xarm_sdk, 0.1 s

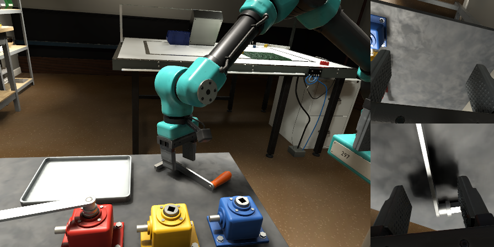R 717 -117 833, -7 11 -99, 83 55 0, 59. L 564 262 1052, 0 0 -100, 0 100 0, 94. Camera 848 425 1176, -23 -89 -40, -97 21 7
right.set_servo_cartesian([717.4, -117.5, 833.1, -179.9, -7.6, 123.5])
right.set_gripper_position(534)
left.set_servo_cartesian([564.3, 262.2, 1052.0, 180.0, 0.0, -180.0])
left.set_gripper_position(850)

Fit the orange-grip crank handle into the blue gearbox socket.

right.set_servo_cartesian([717.2, -116.2, 819.6, -180.0, -7.6, 123.1])
right.set_gripper_position(213)
